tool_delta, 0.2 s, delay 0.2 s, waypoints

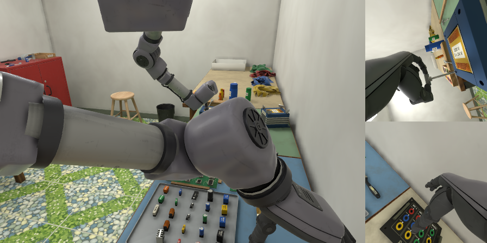R 153 316 246, 0 100 0, 100 0 -2, 96, tips 15 -12 123, 26 105 124, 5 106 125, -16 106 122, -40 102 103. L 110 382 1273, -42 33 85, -86 15 -48, 14, tips 15 -26 109, 23 -65 109, 5 -44 67, -12 -42 59, -27 -39 54. Base. Camera 1316, -1 40 92, 100 2 0

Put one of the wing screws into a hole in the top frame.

R500500499500500500500t500500500 L502500500500501500486t500497499i500502499m500500500r500500500l500499499 B499501500
